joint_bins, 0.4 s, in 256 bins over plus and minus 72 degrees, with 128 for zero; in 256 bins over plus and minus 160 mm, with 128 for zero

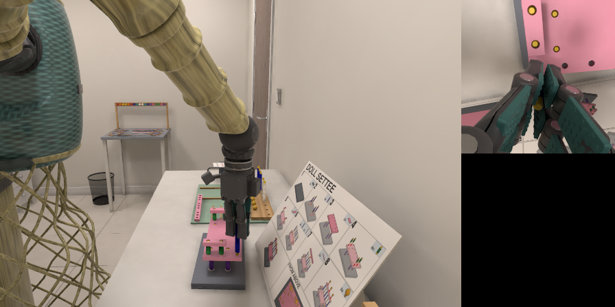R joints 120 62 27 116 -93 -52 86, 592 -426 145, 0 0 -100, 63 78 0, 4. Torso joints 825. Base. Camera 412 -1042 493, 25 94 -25, 97 -25 0

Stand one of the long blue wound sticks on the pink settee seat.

127 128 129 128 128 128 118 3 128 128 128 128
